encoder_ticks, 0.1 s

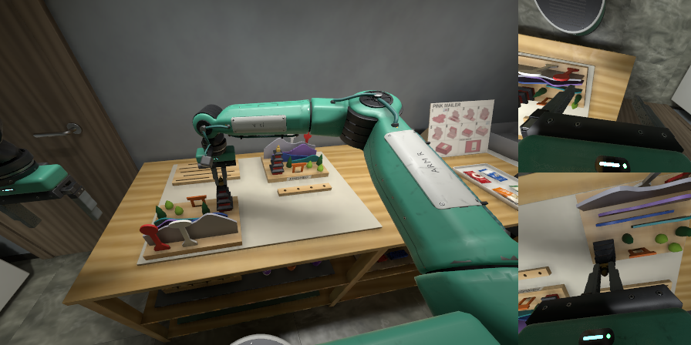R joints 104 10 -100 84 -75 84 -109, 591 45 173, -1 0 -100, -1 100 0, 15. L joints 116 74 -95 124 107 -102 51, 431 365 255, 0 0 -100, 0 100 0, 110. Torso joints 544. Base. Head -9 39. Camera 139 -11 566, 76 -13 -63, -16 -99 0
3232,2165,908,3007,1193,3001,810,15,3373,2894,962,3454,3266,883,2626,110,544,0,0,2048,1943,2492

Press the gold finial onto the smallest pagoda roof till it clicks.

3231,2165,906,3008,1191,2999,811,6,3373,2894,962,3454,3266,883,2626,110,544,0,0,2048,1943,2492
